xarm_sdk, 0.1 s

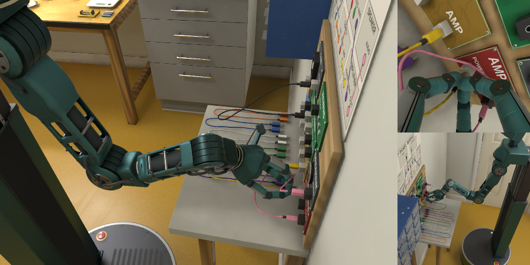R 606 -39 80, 83 -15 -54, 11 -90 42, 1, tips 0 -12 152, 1 0 147, -11 7 152. Camera 447 -539 746, -6 72 -69, 100 3 -6
arm.set_servo_cartesian([605.8, -39.4, 80.1, 141.6, -46.9, 36.9])
arm.set_gripper_position(4)
arm.move_thumb(0.0, -12.1, 152.3)
arm.move_index(0.5, 0.3, 146.8)
arm.move_middle(-11.4, 6.6, 152.1)

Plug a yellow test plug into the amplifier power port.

arm.set_servo_cartesian([613.8, -41.7, 79.0, 141.5, -46.9, 36.9])
arm.set_gripper_position(1)
arm.move_thumb(0.0, 1.2, 145.3)
arm.move_index(-6.1, -3.5, 142.7)
arm.move_middle(6.3, -3.3, 141.3)
